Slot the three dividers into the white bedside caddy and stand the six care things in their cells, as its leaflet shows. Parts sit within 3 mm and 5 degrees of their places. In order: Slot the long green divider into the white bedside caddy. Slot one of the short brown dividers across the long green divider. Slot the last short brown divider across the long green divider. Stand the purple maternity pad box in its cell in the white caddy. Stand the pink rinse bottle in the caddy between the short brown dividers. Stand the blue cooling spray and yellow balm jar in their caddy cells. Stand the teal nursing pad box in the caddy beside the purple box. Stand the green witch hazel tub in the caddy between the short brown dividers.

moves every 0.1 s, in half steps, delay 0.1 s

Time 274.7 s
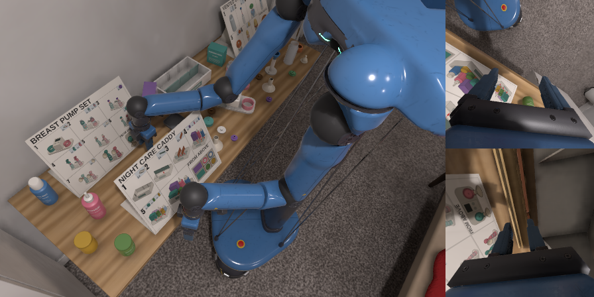C557 R448755412500600500581500441031e523692439 L500743331500600500481500402084e575704347

R488550450
R495540475
R499526496
R499512502
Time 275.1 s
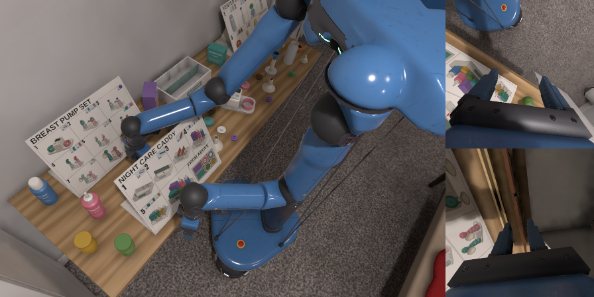C557 R445764400501600500581500441031e516686432 L500743331500600500481500402084e575704347

R499502502
hold
hold
R500512500
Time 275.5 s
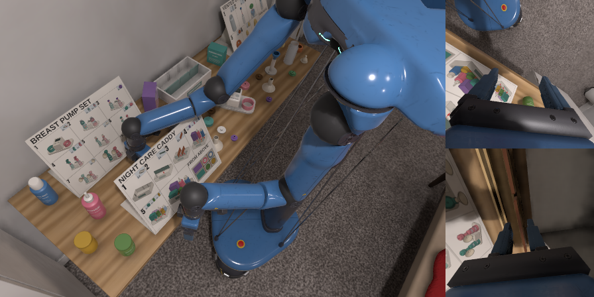C557 R445765400500600500581500441031e515686432 L500743331500600500481500402084e575704347

R500526500
R498534499
R498538499500500500469
R500530500
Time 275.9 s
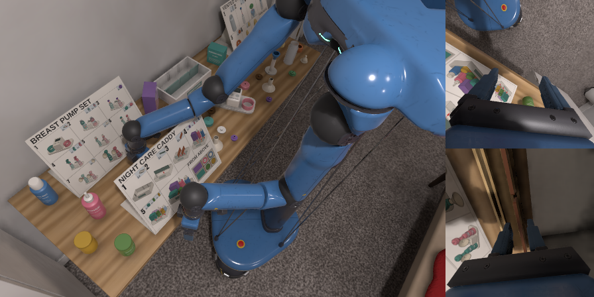C557 R445770400500600500581500441031e513684431 L500743331500600500481500402084e575704347

R500516500
R500506500
hold
hold
